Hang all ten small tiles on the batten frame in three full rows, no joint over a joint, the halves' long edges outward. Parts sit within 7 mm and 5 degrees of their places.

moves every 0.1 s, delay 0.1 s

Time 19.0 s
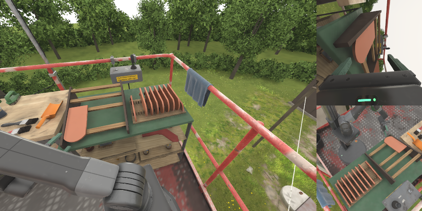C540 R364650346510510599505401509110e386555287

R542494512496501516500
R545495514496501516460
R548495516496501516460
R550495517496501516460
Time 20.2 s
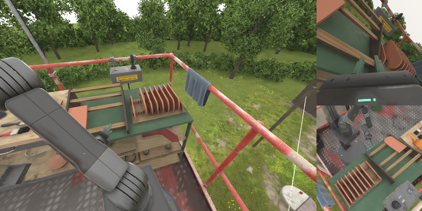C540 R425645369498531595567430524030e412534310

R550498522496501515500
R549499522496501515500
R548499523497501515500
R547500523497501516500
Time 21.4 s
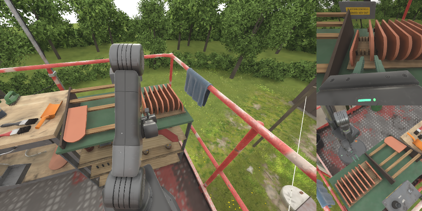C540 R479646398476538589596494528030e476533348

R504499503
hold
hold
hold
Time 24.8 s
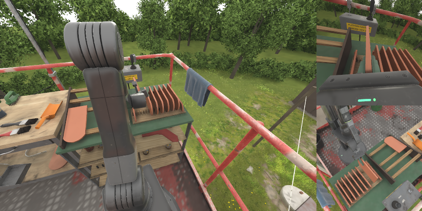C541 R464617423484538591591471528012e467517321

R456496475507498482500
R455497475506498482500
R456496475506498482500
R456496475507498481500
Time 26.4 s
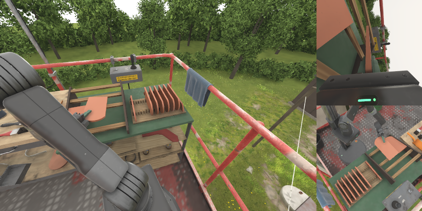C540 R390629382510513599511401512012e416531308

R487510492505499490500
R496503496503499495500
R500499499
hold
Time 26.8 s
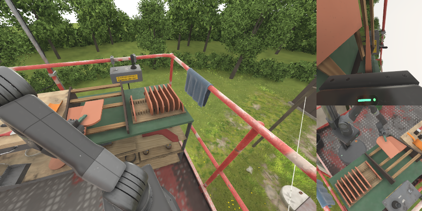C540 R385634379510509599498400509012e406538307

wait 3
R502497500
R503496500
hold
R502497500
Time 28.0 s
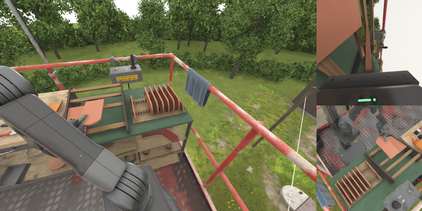C540 R385634380510509599498400509012e406539308

R500511503
R500510502
R500506501
R499503500
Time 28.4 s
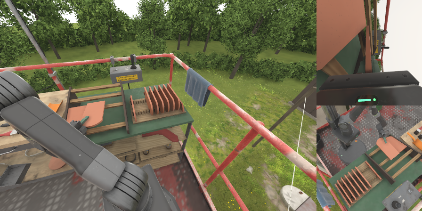C540 R385639381510509599498400510012e402543310

R498502500503501500500
R499502499
R501503498502500499540
R502501498501499499540
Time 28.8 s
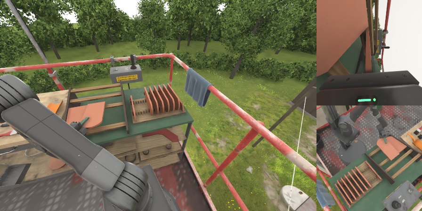C540 R384642381511509599498400509012e400545311

R502499498501499500540
R501498499502500500540
R501499499501500500540
R501499499500500500540
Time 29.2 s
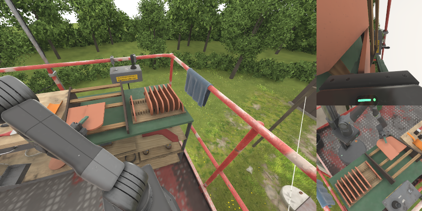C540 R384642381511508599498400508051e399546311

R502499499500500500540
hold
hold
hold
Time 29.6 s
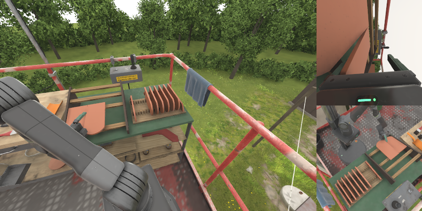C540 R384643381511507599498400507110e398547311

R502501487
R504505475
R505508466
R505509464
R505511467
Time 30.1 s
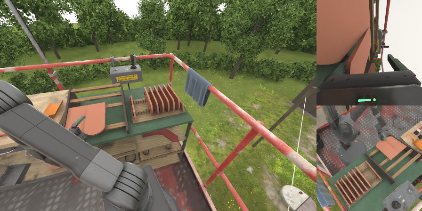C540 R385645372511507599498400507110e396548306

R505513471
R507511470
R511505470
R517487484499500504500
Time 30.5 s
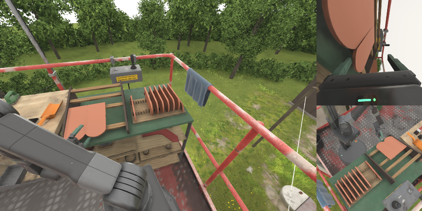C540 R387650359510507599498400507110e390552298

R522470502498501508460
R529461512496501512460
R533461515496501515460
R537463516496501516460
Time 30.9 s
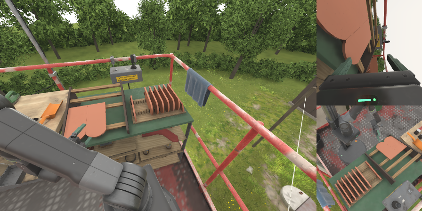C540 R396640357510511599508401511097e401539296

R539467517496501517460
R541471519496501517464
R543475520496501517500
R545479520496501517500
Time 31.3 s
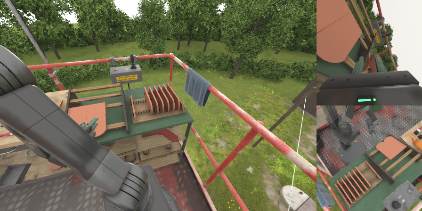C540 R412626365507520598533407516030e426522298

R546483520496501517500
R547487521496501516500
R547491521496501516500
R547495522496501517500
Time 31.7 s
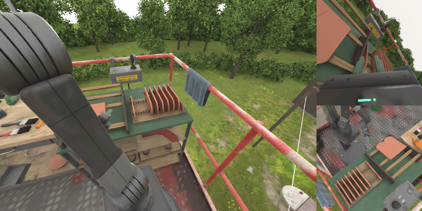C540 R431618374502527596555419522030e451513296

R547499522496501517500
R547503522496501517500
R547507521496501516500
R545512521496501516500
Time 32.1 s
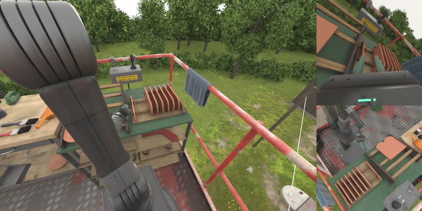C540 R452617384495533594574438526030e463510296

R544516521496501517500
R542521521496501517500
R540525520496501517500
R537529518496501517500
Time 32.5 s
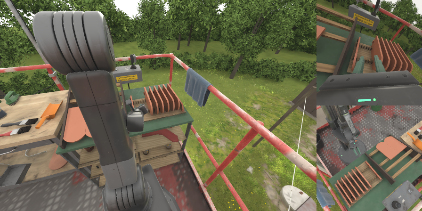C540 R471624392487537592587460528030e467514312

R534532516496501517500
R530535514496501517500
R526535512497501516500
R518528507497501513500
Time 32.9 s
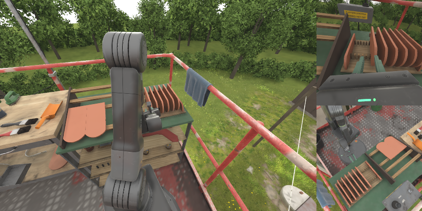C540 R486638400479539590595485529030e482525337

R510518504498500509500
R504508501499500505500
hold
R499499499
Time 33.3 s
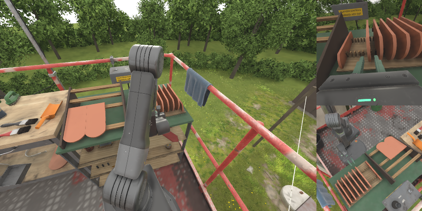C541 R492647402473538588596500529030e492534347

hold
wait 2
R498499499
hold
R498500499
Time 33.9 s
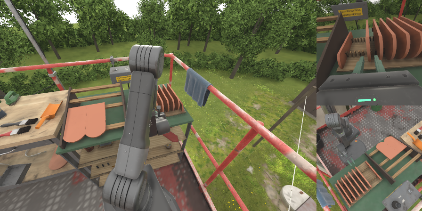C540 R491647402474538589596500528030e492534347

hold
hold
hold
R496499511
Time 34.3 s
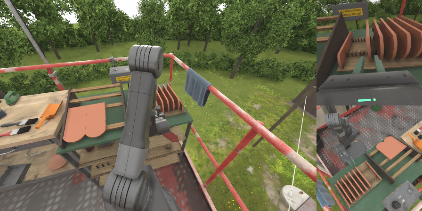C540 R491647402474538588596500529030e492534347

R492499524
R488500535
R487499541
R487499542
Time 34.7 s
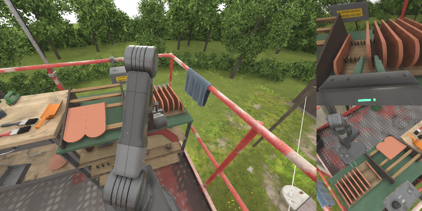C540 R488647414473538588596500529030e487535349

R488499538
R490499529
R493499519501500500470
R497499508
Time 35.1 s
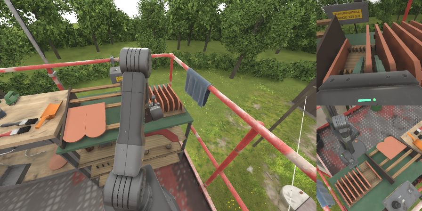C541 R483647429473538588596500529030e482538353

R499499502
hold
hold
hold
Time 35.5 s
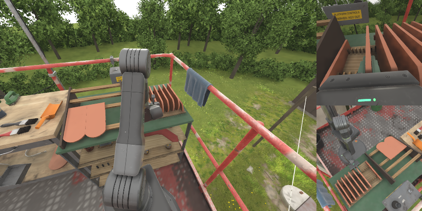C541 R483647431473538589596500529012e481538354

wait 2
R499492499
R499484499
R499470498502500500500
R499458498
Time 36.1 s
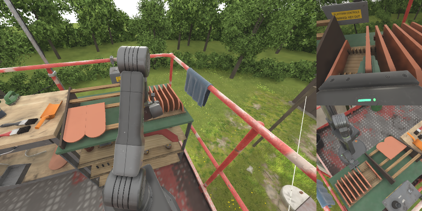C541 R483644431474540588596500528012e481536350

R496452496505500498500
R492454494506499493500
R485465490506499488500
R480476487507499484500
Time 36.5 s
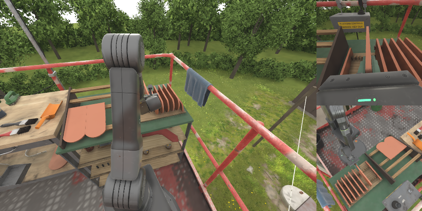C541 R480626429477539589595491529012e478525336

R474486483507499482500
R470493481507499482500
R468497480506498483500
R468497479506498483500
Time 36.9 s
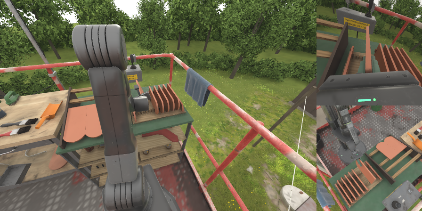C541 R469621422487537592589464528012e468519325

R469497478506498482500
R469497479507499482500
R469497480507499482500
R469496480506498481500
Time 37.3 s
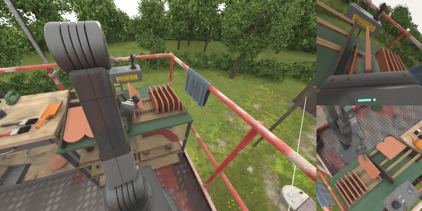C540 R456622413495534594576440525012e460517319

R469495480506498481500
R469495480507499482500
R469496480507498482500
R469496480507498482500
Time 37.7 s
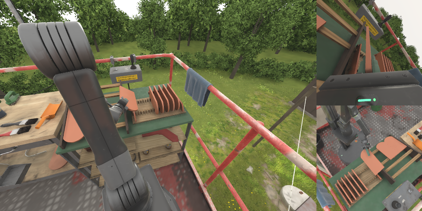C540 R442621405503528596556420522012e452517315

R469496480507498482500
R469497480507499481500
R469502480507499481500
R469508481506498482500
